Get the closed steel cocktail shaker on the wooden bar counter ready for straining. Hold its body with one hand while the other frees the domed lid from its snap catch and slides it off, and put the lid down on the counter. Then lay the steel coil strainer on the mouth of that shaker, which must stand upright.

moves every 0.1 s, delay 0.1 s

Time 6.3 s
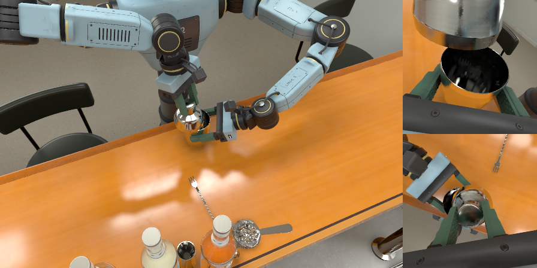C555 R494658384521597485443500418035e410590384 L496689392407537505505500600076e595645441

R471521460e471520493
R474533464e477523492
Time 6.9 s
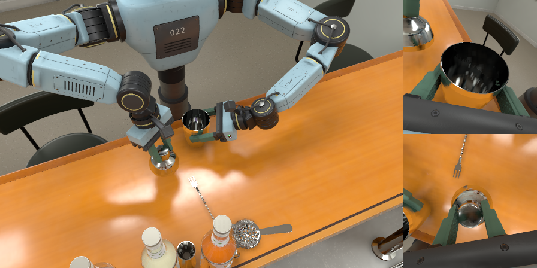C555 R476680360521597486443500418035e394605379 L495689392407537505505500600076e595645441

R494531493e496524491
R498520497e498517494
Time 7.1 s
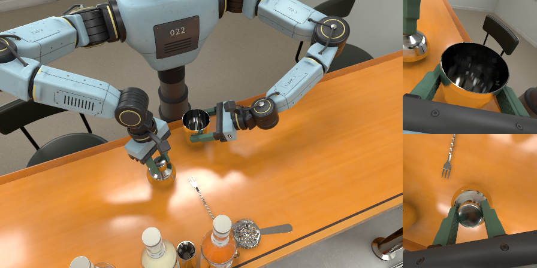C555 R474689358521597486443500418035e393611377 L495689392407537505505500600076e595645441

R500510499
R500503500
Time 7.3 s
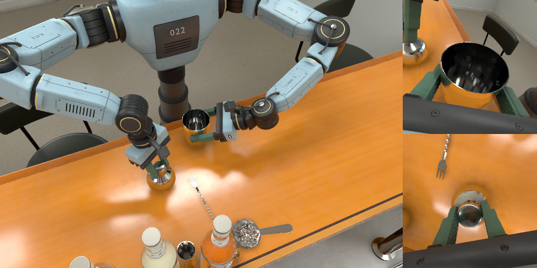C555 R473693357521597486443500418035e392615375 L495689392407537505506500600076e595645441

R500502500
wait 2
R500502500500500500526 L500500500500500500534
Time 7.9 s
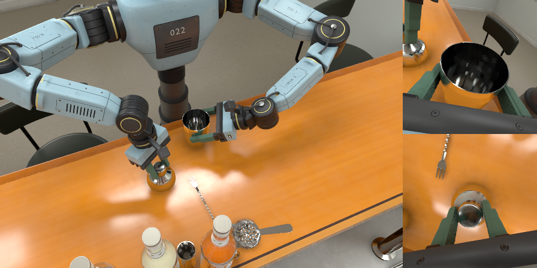C555 R473693357521597485443500418038e392615375 L495689392407537505505500600080e595645441

hold
hold
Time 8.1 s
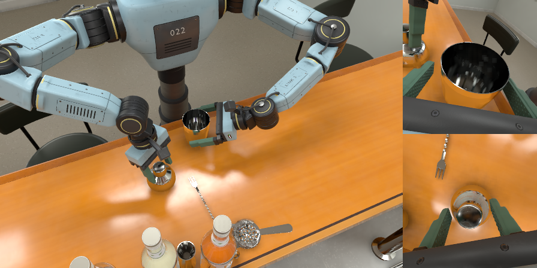C555 R473693357521597486443500418061e393615375 L495689392407537505505500600110e595645441

hold
R500497500
R499494501 L502498500
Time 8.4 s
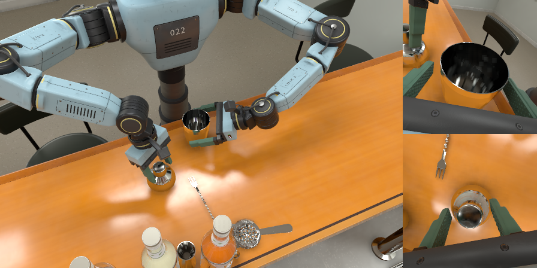C555 R473693357521597485443500418061e393615375 L495689392407537505505500600110e595645441

R499486501500501500500 L507490500
R500476500500502500500 L513481500
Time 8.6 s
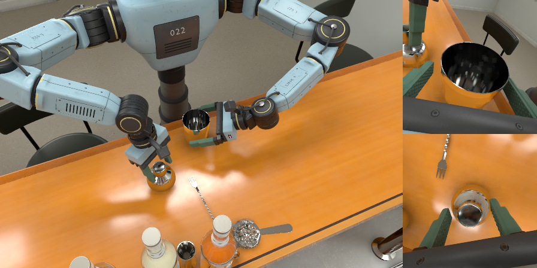C555 R473692357521597485443500418061e392615375 L496689392407537505505500600110e595645441

R506473496499506499500e498494502 L521471499e509481512
R517478489498512499500e517485500 L527461499e511476516
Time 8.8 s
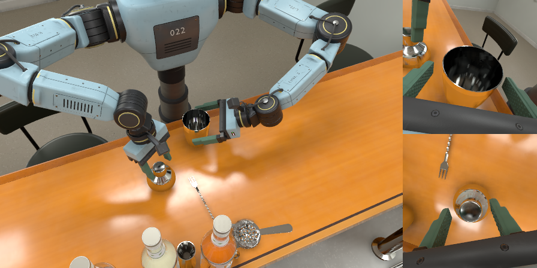C555 R473687357521597485442500419061e391613376 L499685392407537505505500600110e597643443

R529489480497518500500e537482495 L528458498e510478517
R542499472496525499500e552489491 L526462499e508482515
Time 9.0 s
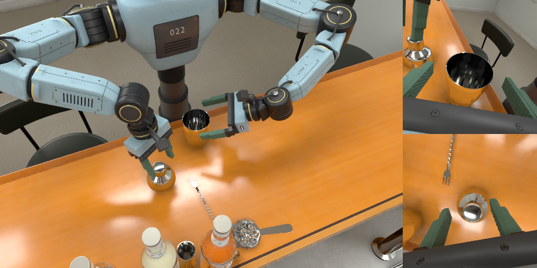C555 R476682355520596482435499424061e394610376 L504676392407538505505500600110e599637446

R549507467495529497476e561497491 L519472499
R550510464494530496500e565503494 L509484500
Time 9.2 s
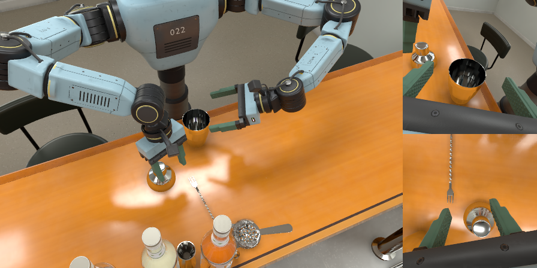C555 R485681349517596476422498438061e406608374 L510668391407538505505500600110e601633450

R550511464493530495500e565509497 L504492500
R551511465493530494500e565515501
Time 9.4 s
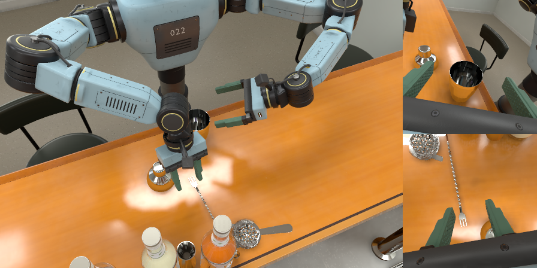C555 R496683340512594468410497457042e420608372 L512664391407538505505500600110e602632451

R549510467492529493500e562519506
R545509469492526492500e558523509
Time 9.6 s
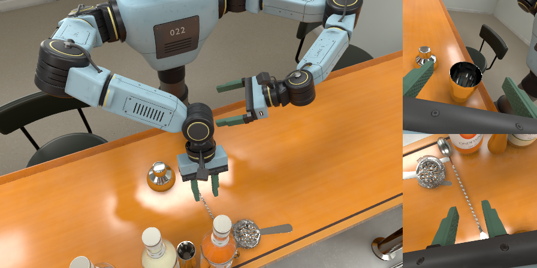C555 R507685332508592461402499479037e435611372 L513663391407538505505500600110e602631452

R536508475493521493500
R524505482495514495500
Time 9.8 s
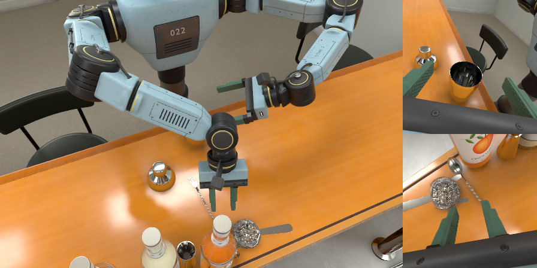C555 R517687325504589454400504499037e448616374 L513663391407537505505500600110e602631452

R513503490497508497500
R504501496
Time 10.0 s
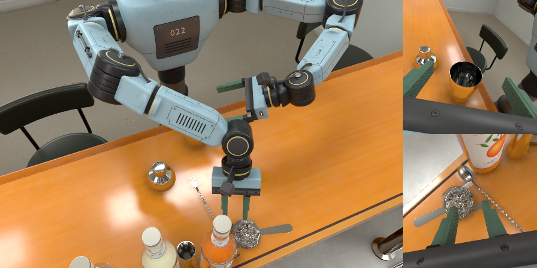C555 R523688321502587451401508511037e456621376 L513663391407537505505500600110e602631452

R500501499499500500500
hold
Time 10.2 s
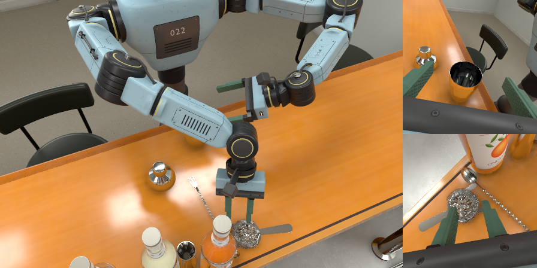C555 R524688320501586450401509513037e457622377 L513663391407537505505500600110e602631452

hold
hold
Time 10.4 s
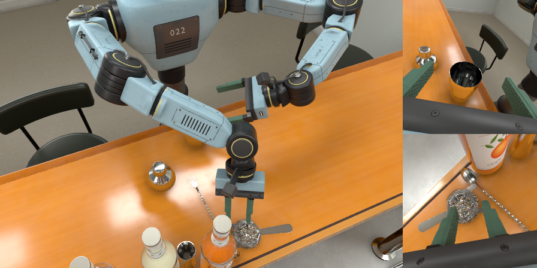C555 R524689320501586449401509513037e457622377 L513663391407537505505500600110e602631452

R500503498500501500500
R500507497500503500500
R500514496500506500500
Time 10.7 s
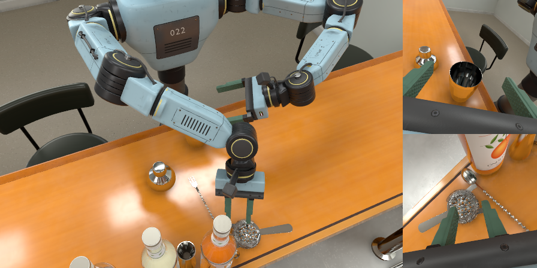C555 R524689320501586449401509514037e458622377 L513663391407537505505500600110e602631452

R500519495500507500500
R499522495500507500500
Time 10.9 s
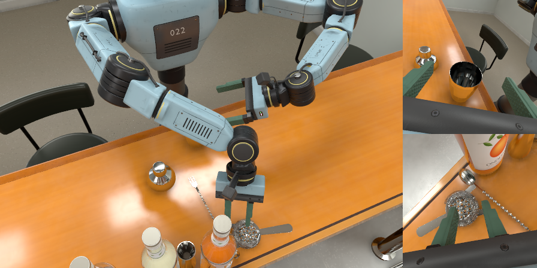C555 R524692319499586449402509518037e459625377 L513663391407537505505500600110e602631452

R499521495500506500500
R500517497500504500500
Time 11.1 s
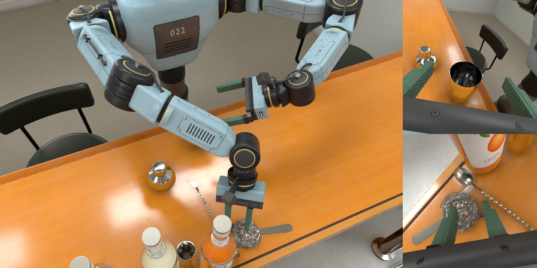C555 R523697317496586450403509523037e462629378 L513663391407537505505500600110e602631452

R500513499
R500508500
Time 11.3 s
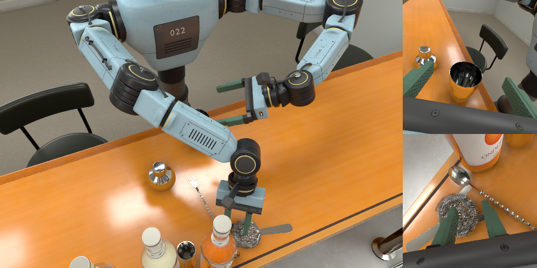C555 R523701317494586450404509527037e464633378 L513663391407537505505500600110e602631452

R500504500
hold
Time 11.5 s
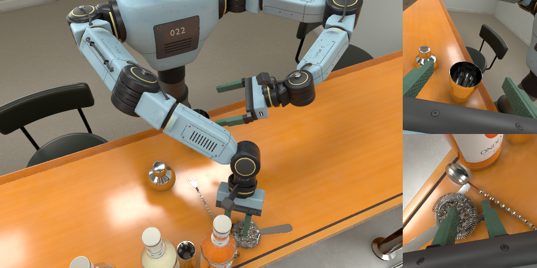C555 R523703317494586450404509527037e464634378 L513663391407537505505500600110e602631452

R500501500
R500500500500500500462
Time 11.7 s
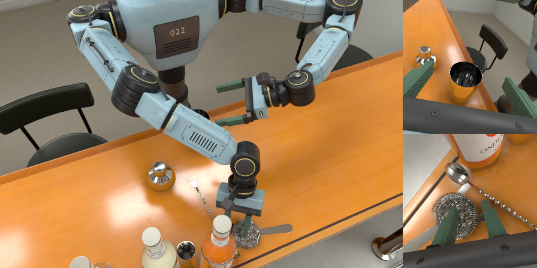C555 R523703317494586450404509527037e464634378 L513663391407537505505500600110e602631452

hold
hold
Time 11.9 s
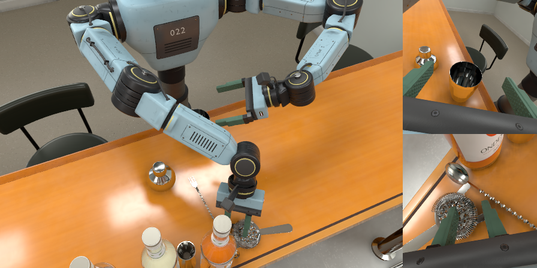C555 R523703317494586450404509527037e464634378 L513663391407537505505500600110e602631452

hold
hold
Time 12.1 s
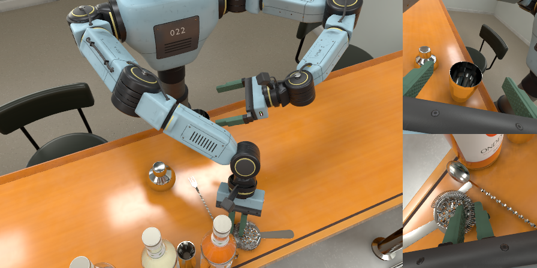C555 R523703317494586450404509527016e464634378 L513663391407537505505500600110e602631452

hold
R500499500501500497500 L503493497497500499500
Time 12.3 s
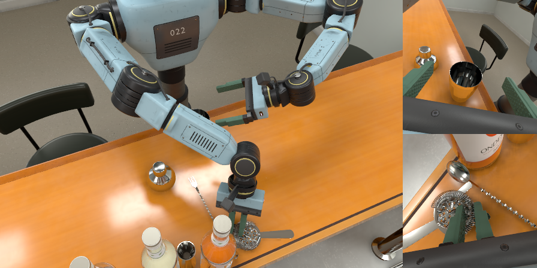C555 R523703317494586450404509527015e464634378 L513663391407537505505500600110e602631452

R501498500504500493500 L506485494492500499500
R502495501507500487500 L511473490485500497500
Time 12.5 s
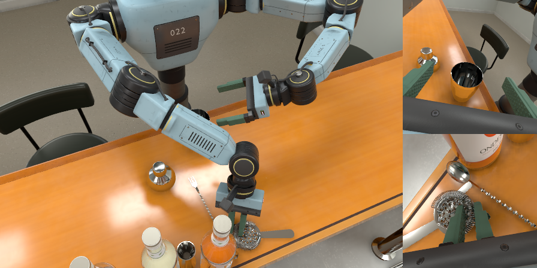C555 R524703317497587451404512527015e463634378 L514661390408538503505504600110e602631452

R503493501509500483500 L516462486480500496500
R504492502509500482500 L522458480476500494500e500480508
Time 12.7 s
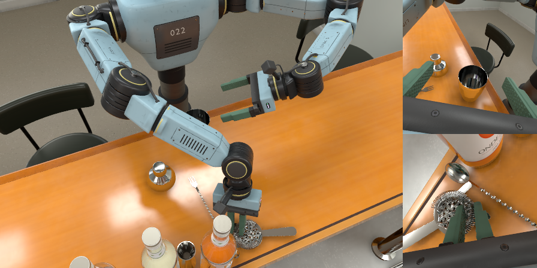C555 R524702317504589454406518528015e459632375 L516656389408540500505513599110e602629453

R504493502508500484500 L528459475474500493460
R505492503506500489500 L535464470473501491460
